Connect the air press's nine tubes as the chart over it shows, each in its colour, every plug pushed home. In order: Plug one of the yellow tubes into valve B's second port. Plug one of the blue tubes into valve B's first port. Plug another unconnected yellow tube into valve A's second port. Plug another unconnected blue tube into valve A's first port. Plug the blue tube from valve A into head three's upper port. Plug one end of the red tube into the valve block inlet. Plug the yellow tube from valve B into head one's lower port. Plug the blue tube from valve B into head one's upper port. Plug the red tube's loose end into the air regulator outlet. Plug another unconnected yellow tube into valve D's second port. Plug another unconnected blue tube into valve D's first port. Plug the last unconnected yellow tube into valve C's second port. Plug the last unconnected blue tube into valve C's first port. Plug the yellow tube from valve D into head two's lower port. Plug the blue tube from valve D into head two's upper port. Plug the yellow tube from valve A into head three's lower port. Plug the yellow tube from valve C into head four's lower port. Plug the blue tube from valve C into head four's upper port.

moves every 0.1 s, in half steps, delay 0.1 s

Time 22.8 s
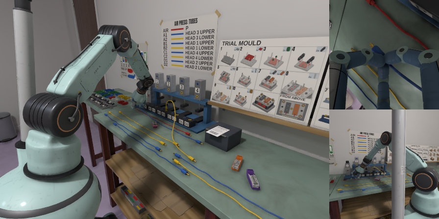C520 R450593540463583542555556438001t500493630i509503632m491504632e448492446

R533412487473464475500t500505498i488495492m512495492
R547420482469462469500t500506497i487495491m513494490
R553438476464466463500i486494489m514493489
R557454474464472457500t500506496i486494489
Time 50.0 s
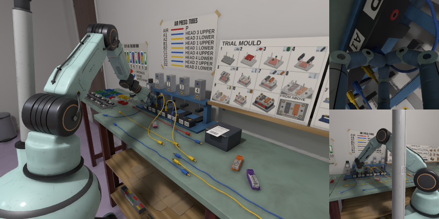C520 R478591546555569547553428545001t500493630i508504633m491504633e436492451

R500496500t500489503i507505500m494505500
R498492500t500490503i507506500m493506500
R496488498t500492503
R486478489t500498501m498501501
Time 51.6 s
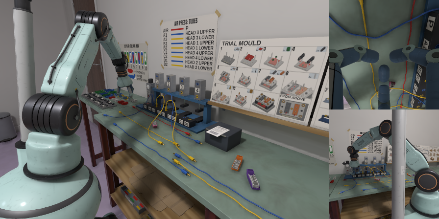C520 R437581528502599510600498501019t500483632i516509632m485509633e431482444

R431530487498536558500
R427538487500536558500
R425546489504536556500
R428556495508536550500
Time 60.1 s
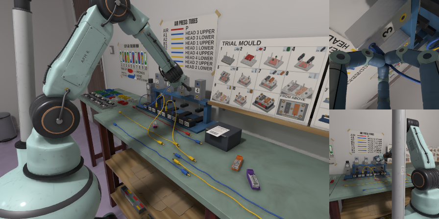C520 R518551510517536592407537503001t500494630i509504633m492504633e457471413

R512500512
R514502511
R517502513500500500500t500505497
R514502511
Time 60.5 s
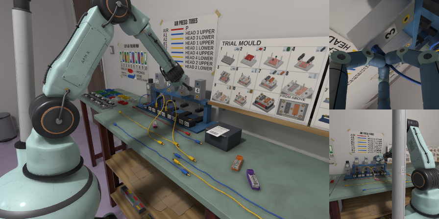C520 R519551511517536592407537503001t500494629i509505633m491505633e458472413

R512502512
R512502512
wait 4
R506502506t500503498i487492490m513492490
R500502500t500497501i494496495m506496495
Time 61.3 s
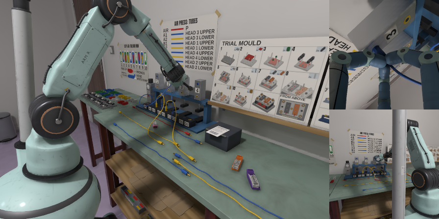C520 R519550511517536592407537503001t500495629i509505633m491505633e458472413

R498500498t500491503i503501499m497501499
R498500498t500489503i506504500m494504500
R496500496t500489503i507505500m493505500
R494500490i505504501
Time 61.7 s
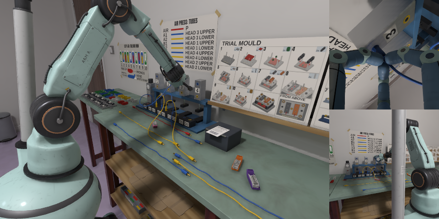C520 R519550510517536592407537503015t500484632i514507632m487507632e457471413

R491490472t500498500i502501500m498501500
R490478450498498500500t500501500
R483466425494492500500
R473458415490484498500
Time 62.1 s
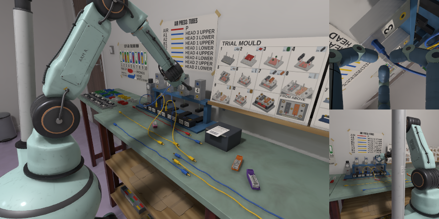C520 R516546500515537592407537500019t500482633i516509632m485509632e453466406

R444454444484476499500
R416456491478468497500
R406466542476464495500
R409476578474462491500
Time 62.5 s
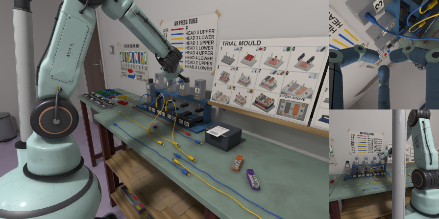C520 R502538494500548588410538479019t500483633i516508632m485509632e442461400

R414494594471460487500
R414512598471460485500
R416534598471460481500
R422552591473460475500
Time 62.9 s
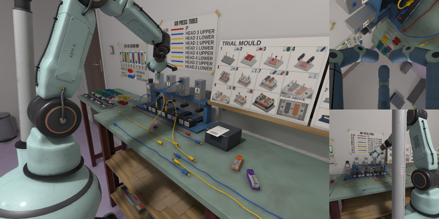C520 R483539514482566573424538447019t500483633i516508632m485509632e444464410

R427568583479460471500
R431578577483462469500
R435588571485464469500
R439594569489466466500
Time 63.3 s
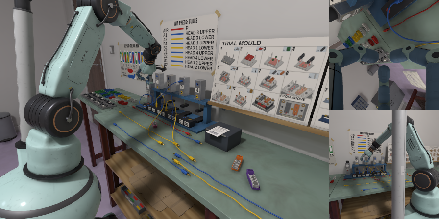C520 R467555532480581554453541422019t500483633i516508632m485509632e445474428

R441598564495468466500
R442600562499470468500
R448600560503474470500
R450602558505476472500
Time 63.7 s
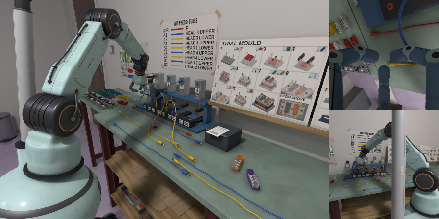C520 R454577546489588547484545412019t500483633i516508632m485509632e441486444

R460592552505480478500
R470584543503486484500
R479570533504490490500
R487552525504494494500
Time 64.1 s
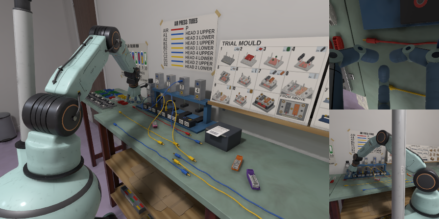C520 R446597557496588547504547412019t500483633i516508632m485509632e437499455

R496526512504498496500
hold
hold
hold
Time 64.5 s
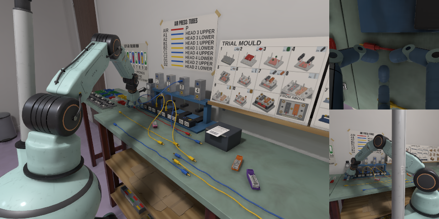C520 R445602559497587549507549413019t500483633i516508632m485509632e437501457

R500500500
hold
hold
hold
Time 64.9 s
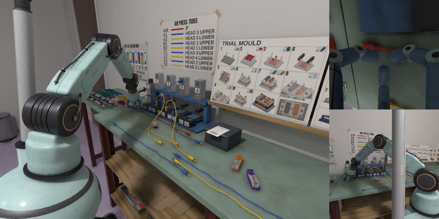C520 R445602559497587549507549413019t500483633i516508632m485509632e437501457

hold
hold
hold
hold
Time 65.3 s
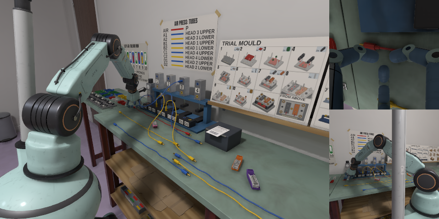C520 R445602559497587549507549413019t500483633i516508632m485509632e437501457

hold
hold
hold
hold
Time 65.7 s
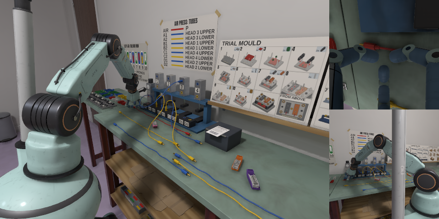C520 R445602559497587549506549413019t500483633i516508632m485509632e437501457

hold
hold
hold
hold
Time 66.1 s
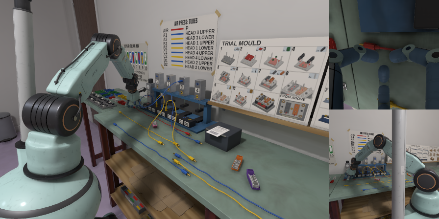C520 R445602559497587549506549413019t500483633i516508632m485509632e437501457

R497508520
R495516536498500500500
R497520530
R499520516
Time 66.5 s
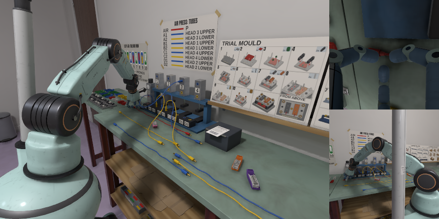C520 R445605565497588548507548412019t500483633i516508632m485509632e436507461

R500516506
R498510502
R492506496
R484502491
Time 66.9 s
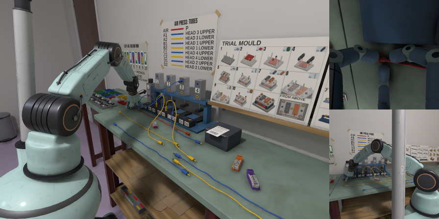C520 R444607565497588548506548413019t500483632i516508632m485509632e436509461

R477502487
R476502489
R486496493500496500500
R494490498500494502500
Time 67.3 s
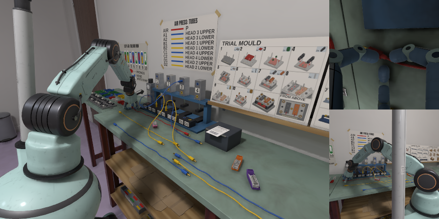C520 R440607563496587548507549413019t500483632i516508632m485509632e434506460

R500484500500492502500
R502484498502490500500
R506486492502484500500
R509488484502476502500
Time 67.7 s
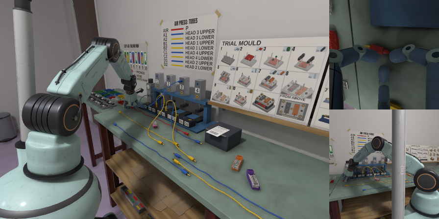C520 R440604562492587549515549414019t500483633i516508632m485509632e436504459

R513490479504472502500
R511492482504472502500
R508494490502482500500
hold
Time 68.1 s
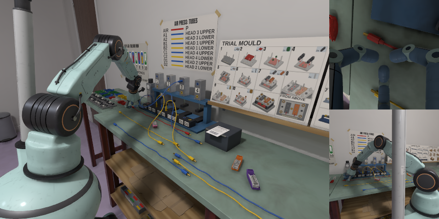C520 R442602559483586548529551420019t500483633i516508632m485509632e439502457

hold
R498506510500506502500
R497510522502512502500
R497512526502512500500
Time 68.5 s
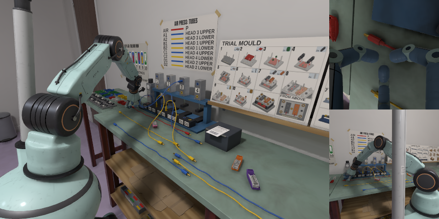C520 R442603561484585550526552419019t500483633i516508632m485509632e439504458

R495512526502512502500
R497514524
R499516522
R498516512
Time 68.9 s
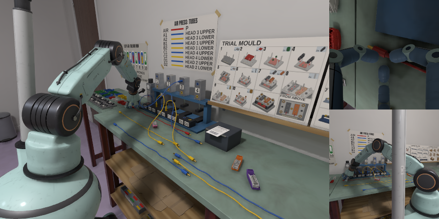C520 R441606566486585551521553418019t500483633i516508632m485509632e438509461

R498512504
R500504500
hold
R500504500500502500500i499501501
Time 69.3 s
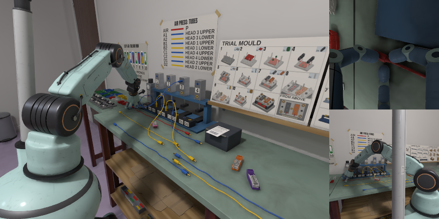C520 R441607567486585551521553418019t500483633i515508632m485509632e438510462

Rt500505500i496499501m504498500
R500502500500500500500t500501500
Rt500499500i495499500m504498500
R500504500i500501500m504498500
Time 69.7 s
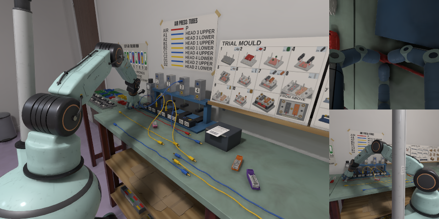C520 R441607567487585551521553418013t500484632i512507633m488507632e438510462

Rm504498500
Ri499500500m500501500
Rt500504498i494498497m504498497
hold
